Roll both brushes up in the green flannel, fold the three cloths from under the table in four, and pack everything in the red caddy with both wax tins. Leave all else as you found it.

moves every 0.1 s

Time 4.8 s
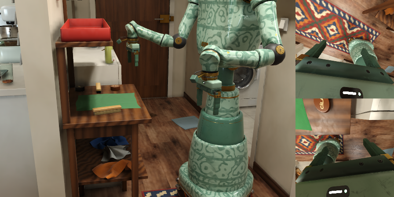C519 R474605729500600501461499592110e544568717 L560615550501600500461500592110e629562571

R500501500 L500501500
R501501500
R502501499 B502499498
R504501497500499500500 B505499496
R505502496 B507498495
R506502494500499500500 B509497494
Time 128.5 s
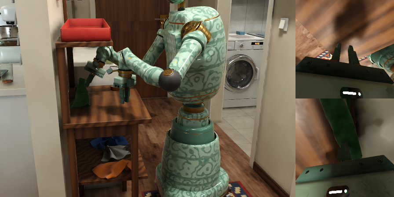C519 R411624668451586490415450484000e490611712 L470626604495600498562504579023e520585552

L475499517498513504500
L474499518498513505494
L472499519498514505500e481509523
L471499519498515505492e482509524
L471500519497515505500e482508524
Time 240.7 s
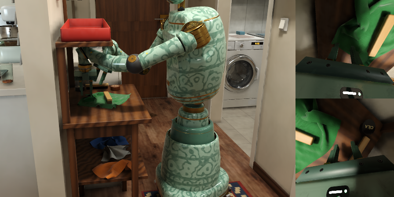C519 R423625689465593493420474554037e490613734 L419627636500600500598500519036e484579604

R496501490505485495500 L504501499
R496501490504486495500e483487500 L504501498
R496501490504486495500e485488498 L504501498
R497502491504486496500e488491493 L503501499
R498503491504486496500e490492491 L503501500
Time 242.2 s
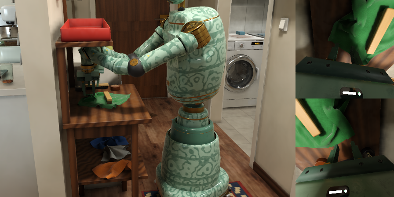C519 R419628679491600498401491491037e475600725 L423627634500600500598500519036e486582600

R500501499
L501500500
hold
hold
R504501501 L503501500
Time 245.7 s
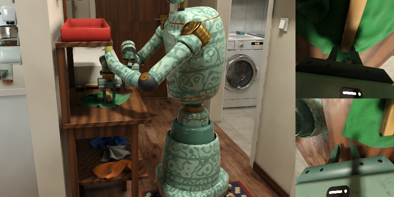C519 R470629680500600500406500465031e482605745 L449637636500600500596500527035e499596586

R502502495
R502502495 L500501501500500501490
R502503495 L501501500
R502503495 L501501500500500500490
R502503495
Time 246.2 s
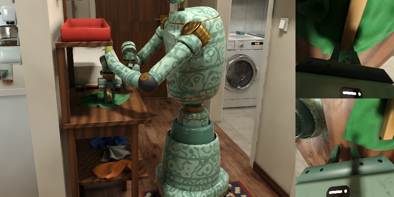C519 R471630677500600500406500465031e482606742 L449638636500600500596500527027e499596586

R502502495
R502503495
R502503494
R502503495
R502503496
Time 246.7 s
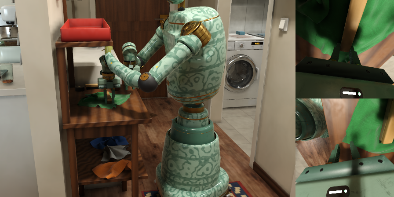C519 R472631675500600500406500465031e482606739 L449638636500600500596500527027e499596586

R502504497 L501502500
R501504497
R501504497 L501500500
R501504498 L500498499
R501504499 L500495497
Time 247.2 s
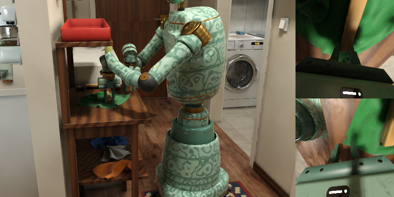C519 R472633673500600500406500465031e483608738 L449637635500600500596500527027e499596586

R501504500 L500492495
R501505500 L500491494500501500500
R501506500 L500491493
R500506499 L500494492501501500500
R500506499 L500496491
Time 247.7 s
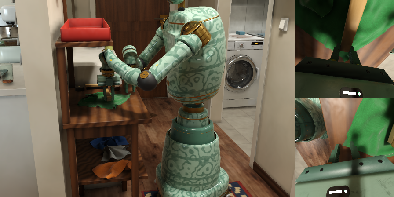C519 R473635673500600500406500465031e485609738 L448633632500600500597500526027e499594582

R501507500 L500498489500501500500
R501507500 L500499487
R500506500 L500500483500501500500
R501505500 L501501480500501500500
R501505500e500500502 L501501477e509501487
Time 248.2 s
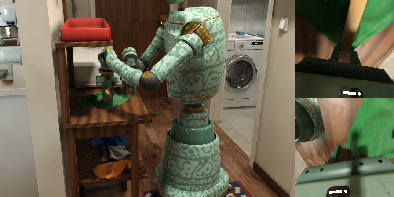C519 R473638673500600500406500465031e488611738 L448632625500600500597500524027e501593577

R501504500 L501500475500501500500
R500503500 L501501473500501500500
R500503500500500500496 L501500472500502500500
L501501471
R500501500500500500496 L501501471
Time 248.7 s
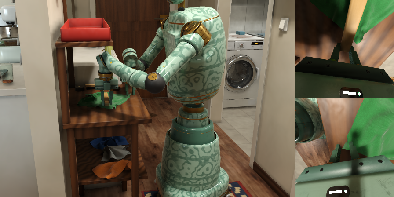C519 R473639673500600500406500465027e488611738 L449632611500600500598500522027e506592569

L501501472499501500500
R500501499500500500496 L501500473e511500489
L501500474500501500500
R500501500500500500496 L501501476500501500500
R500501500 L501501479
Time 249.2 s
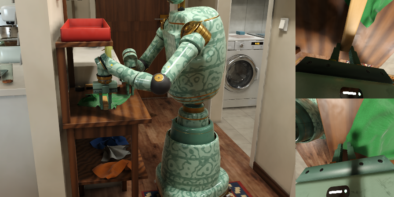C519 R473639673500600500406500465015e488611738 L449632596500600500598500520027e512592563

R499501500500500500496 L501501481500501501500
L500500484
L500501486500501500500
R500501500500500500497 L500503488
R499501500500500500496 L501504490
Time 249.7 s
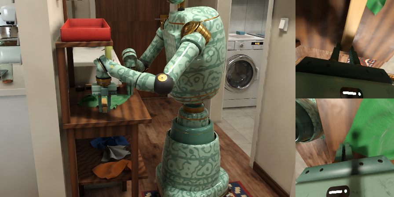C519 R472639673500600500406500465004e488611738 L449632588500600500598500519027e515591560

L501506491
R500500499500500500495 L500507491
L500507492
L500506494
L500506495
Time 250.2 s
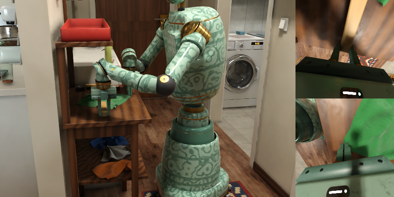C519 R472639672500600500406500465002e488611737 L449635584500600500598500519027e516592560

L500506497
L500505499
L501503500
L501503501
hold
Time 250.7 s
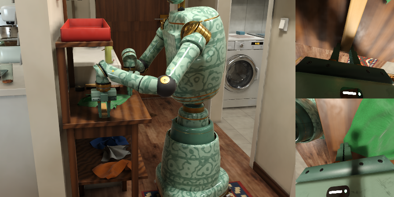C519 R472639672500600500406500465002e488611737 L449637583500600500598500519027e517593560

L500503500
hold
L500502500
hold
L501502501
hold
hold
L500502500
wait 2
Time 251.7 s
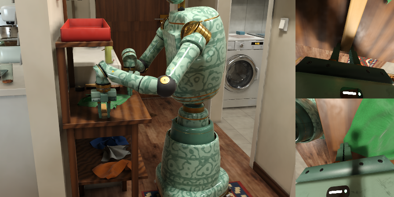C519 R472639673500600500406500465002e488611737 L449638583500600500598500519027e517593560

hold
L500502500500500500510
hold
hold
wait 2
L500500500500500500491
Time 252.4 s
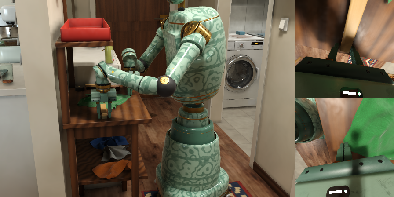C519 R472639672500600500406500465002e488611737 L449638583500600500598500519037e517594560

hold
hold
L501501500
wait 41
L500501500500500500511
hold
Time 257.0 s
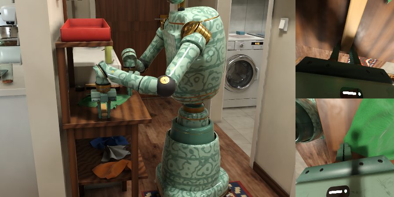C519 R472639673500600500406500465002e488611737 L449638583500600500598500519040e517593560

hold
L500499500500500500503
L501498500
L501495500500501500500
L501492501
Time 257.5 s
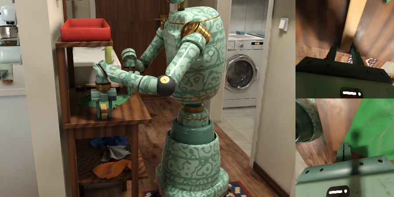C519 R472639672500600500406500465002e488611737 L449637583500600500598500518042e517593560

L501489501500501500500e498496498
L501487501500501500500
L501489501500502500500
L502491502
L502495504500503500500
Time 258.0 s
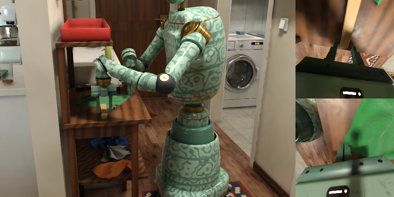C519 R472639672500600500406500465002e488611737 L450631584500600500599500516042e516590558

L502498506500505500497
L503501510500506500500
L504501514500506500500
L506501519500506500500
L506501522500506500500
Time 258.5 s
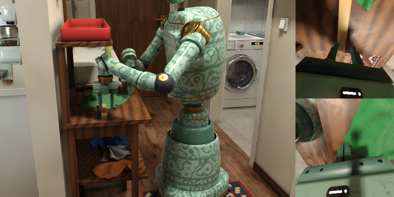C519 R472639672500600500406500465002e488611737 L451630589500600500600500507039e515591559

L507501525500507500500
L507501526500507500497
L507500527500506500500e494504508
L508501528500506500497
L508501527501507500500
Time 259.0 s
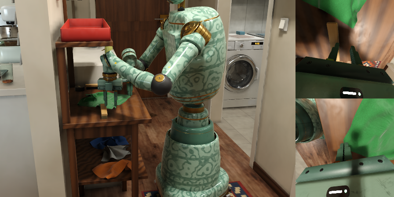C519 R472639672500600500406500465002e488611737 L455630603500600500600500494035e513593563

L507501525501507500500
L506501522500506500500
L505502519500506500500
L505503516500505500500
L505506514500504500497
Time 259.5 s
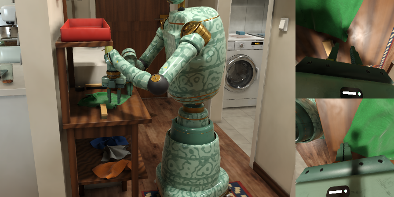C519 R472639673500600500406500465002e488611737 L458630614500600500599500483035e510594567

L505509513500503500500
L504511512500503500500
L503511508500503500500e503509508
L502511504e504509507
L501511502500501500500
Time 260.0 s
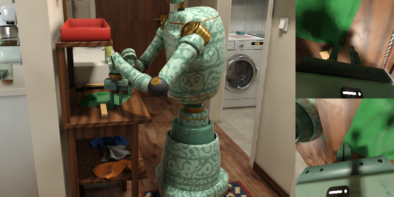C519 R472639673500600500406500465002e488611737 L460635619500600500598500478032e511598571

L500511501500501500500
L499509501
L500507500
hold
L501502500
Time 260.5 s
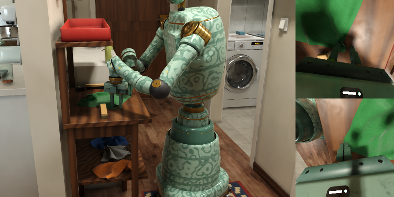C519 R472639673500600500406500465002e488611737 L460639619500600500597500477032e512600572

L500501500500500500495
hold
L500501500
hold
L501501500500500500495
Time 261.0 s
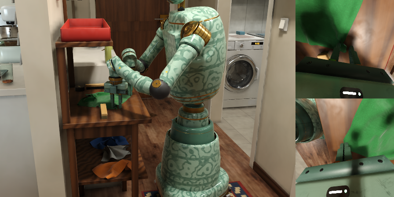C519 R472639673500600500406500465002e488611737 L459639619500600500597500477027e512600572

hold
L500501500
L500501500500500500496
hold
L500501500500500500497
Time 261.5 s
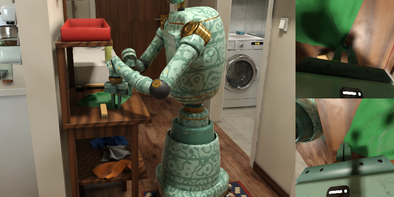C519 R472639673500600500406500465002e488611737 L460639619500600500597500477018e512600572

hold
L500501501500500500497
hold
L501501500
hold
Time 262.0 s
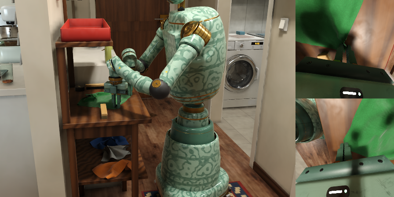C519 R472639673500600500406500465002e488611737 L460639619500600500597499477012e512600572

L501501500500500500497
L500501500500500501507
hold
hold
hold
L500501500500500500497
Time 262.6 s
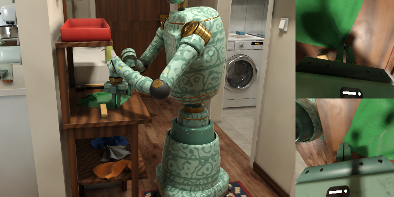C519 R472639673500600500406500465002e488611737 L459639619500600500597500477009e512600572

hold
hold
hold
hold
L501501500500500500495
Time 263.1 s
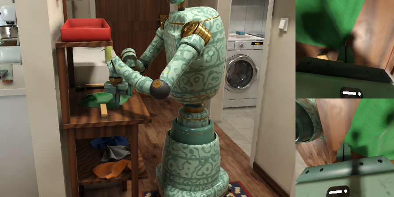C519 R472639673500600500406500465002e488611737 L459639619500600500597500477002e512600572

hold
hold
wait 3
R500500503 L503499502500498500500
R499498505500501500500 L507497503500495500500
R499496506500503500500 L510496504500493500500
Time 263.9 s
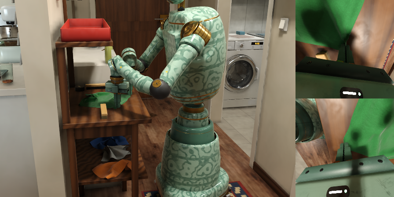C519 R472638674500600500406500466002e488611738 L461638620499600500598500482002e512600571

R499496507500503500500 L512495505501492499500
R499496509500503500500 L514495505501491499500
R499495509500503500500 L516494506500490499500
R499495509500504500500 L517494507500490500500
R499495509500504500500 L518494507500490500500e500496495
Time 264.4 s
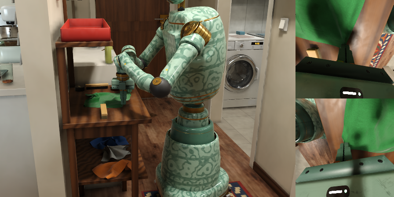C519 R471635678500600500404500471002e486609742 L468635623500600500600500497002e512597568

R498495509500504500500 L518495507500490500500
R498495509500505500500 L518495508500491499500
R499495509500505500500 L517495508500491499500
R499495508500504500500 L517496507500492499500
R499496507500503500500 L515497506500493500500
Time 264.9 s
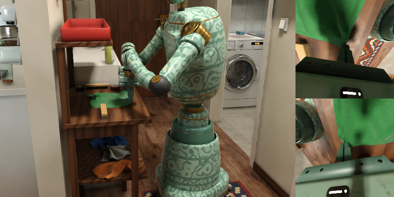C519 R470632683500600499402500479002e485608746 L478632627500600500599500515002e512595566

R500498506500503500500 L512497506501494500500
L507499504
R500500501 L503500501
hold
R500501500
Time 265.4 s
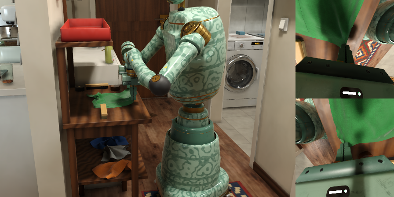C519 R470631684500600499402500481002e485607747 L480631628500600501598500518002e512594565

hold
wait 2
B496500500
B485500500
B469500500
B456500500
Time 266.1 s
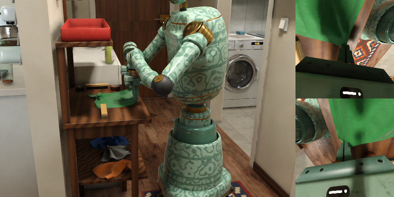C519 R475631685500600500402500481002e491607748 L485631629501600501598499518002e518594566

B453499500
B460499500
B475500500
hold
hold
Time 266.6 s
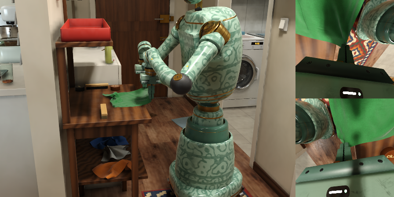C519 R493631688499600499402499481002e507607752 L503631633500600501598500518002e534594569

hold
hold
hold
hold
hold
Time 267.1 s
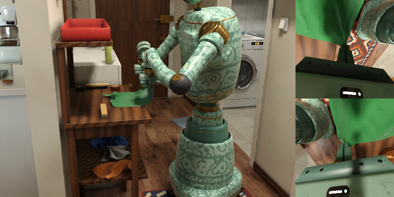C519 R492631688500600499402500481002e507607752 L502631632500600501598500518002e534594569

hold
R501499500 L501499500
R500496500e499493501 L500496500e496485496
R500491500e501488500 L500491500e494473493
R501486500e504484500 L500486500e496467494
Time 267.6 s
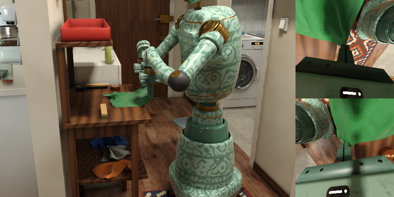C519 R492630688500600500402500481002e507605752 L502630632500600501598500518002e532588568

R502482500e505480499 L501482500e498465496
R500478500500500501500e504476499 L501478500500500501500e499462497
R500475500e502474499 L501474500e498460497
R501474500e501474499 L500474500e498462498
R500476500e502474499 L500476500e500465499
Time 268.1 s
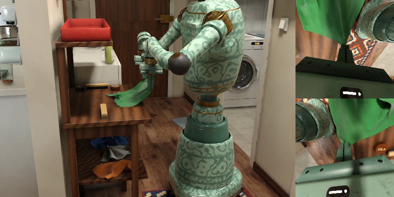C519 R492617688499600499402499481002e509593751 L502616632499600500598501518002e531569566

R500478500e504476499 L500479500e502468500
R500479500e505478498 L500479500e502470500
R501479500e504477499 L500479500e502470500
R501479500e503477499 L501478500e502470500
R500480500e504478499 L501480500e502472501
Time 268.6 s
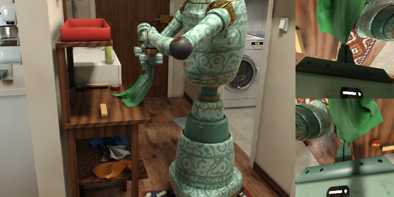C519 R492606688499600499402499481002e511581750 L502606632499600500598501518002e533554566

R500480500e504477499 L500479500e502472501
R500479500e503476499 L500478501e501471501
R500479500e504477499 L501479501e501471501
R500479500e503477499 L501480500e502471500
R501480500e504478499 L500480500e502473500
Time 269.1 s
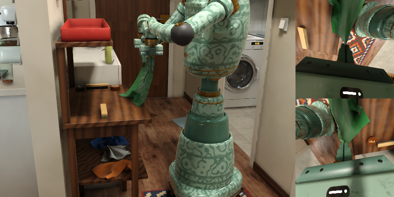C519 R492593688499600499402499481002e514569750 L502593632499600500598501519002e534539567

R501480500e503478499 L500480500e502473501
R500479500e502477499 L501479500e501473501
R500479500e501477499 L500479500e501472500
R500481500e503479499 L500481500e501474501
R500481500e502478499 L500480500e501474501
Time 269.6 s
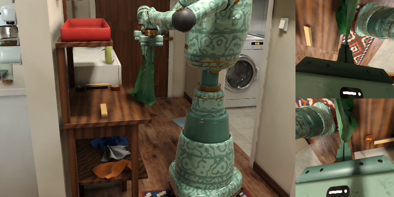C519 R492583688499600499402499481002e516558749 L502583632499600500598501519002e534526567

R500481500e502478499 L501480500e501474501
R501480500e502478499 L500480500e501473500
R501480501e502478499 L500481500e500473501
R500480500e501478499 L501480500500500499500e500473501
R500480500e501478499 L501480500e500473500
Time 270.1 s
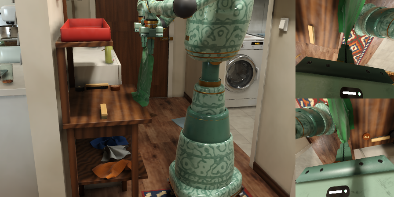C519 R492571688499600499402499481002e517547749 L502571632500600500598500518002e535512568

R500483500e503479499 L500482500e500474500
R501487500500500499500e506482498 L500487500e501477501
R501492500e505488498 L500492500e500482500
R501496500 L500496501e499489500
Le499495499
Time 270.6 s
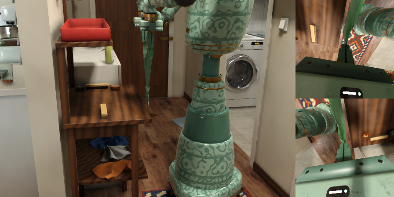C519 R492565688500600499402500481002e520540748 L502565632500600500598500518002e535503568

hold
hold
L501500500
hold
hold
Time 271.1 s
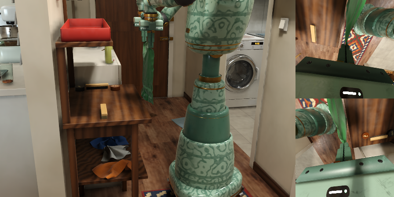C519 R492565688500600499402500481002e519540748 L502565632500600500598500519002e535502568

hold
hold
hold
hold
hold
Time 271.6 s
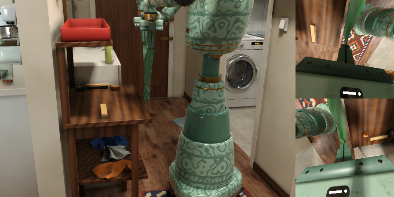C519 R492565688500600499402500481002e519540748 L502565632500600500598500519002e535502568

hold
hold
hold
hold
hold
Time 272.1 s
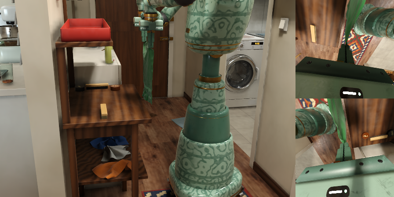C519 R492565688500600499402500481002e519540748 L502565632500600500598500519002e535502568

hold
R500501500
hold
hold
hold
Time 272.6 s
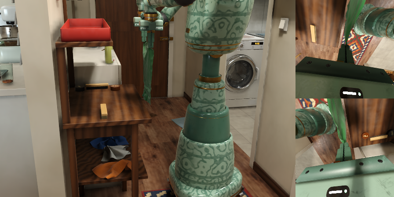C519 R492565688500600499402500481002e519540748 L502565632500600500598500519002e535502568

hold
hold
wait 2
R500502500 L500502500
R500505500e498503501 L500505500e499501499
R500510500e497508501 L501510500e498504499
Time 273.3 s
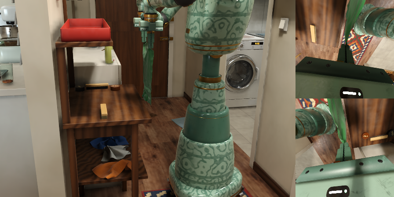C519 R492566688500600499402500481002e519541748 L502565632500600500598500519002e535503568

R500515501e497513502 L501515500e497508498
R500518501e497517501 L500518500e497513498
R501523500e497520501 L500523500e497517499
R501527499e499523500 L500527500e497520499
R500527500e500524500 L500527500e497521499
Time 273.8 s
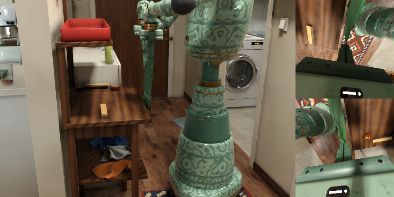C519 R492576688500600500402500481002e519551748 L502576632500600500598500519002e533511568

R500525500e499523500 L500525500e497520499
R500523500e497521501 L500523500e497519498
R500523500e496520502 L501523500e497519498
R501522500e495519502 L501521500e497519498
R501522500e496520502 L500522500e497519498
